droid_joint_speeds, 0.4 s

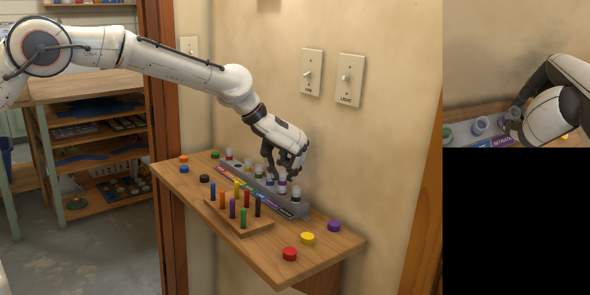R joints 11 44 68 -37 42 44, 850 -186 89, 10 10 -99, 69 -73 0, 8, tips 22 45 176, 22 85 178, 9 64 90, -14 60 80, -31 60 72. Torso joints 483. Camera 161 -786 528, 58 73 -37, 78 -62 -1

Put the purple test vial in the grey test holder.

[0.00, 0.03, 0.02, -0.02, -0.05, 0.05, 1.00, 0.000, 0.000, 0.000, 0.000, 0.000, 0.000, 0.000, 0.000, 0.000, 0.000, 0.000, 0.000, 0.000, 0.000, 0.000, 0.000]
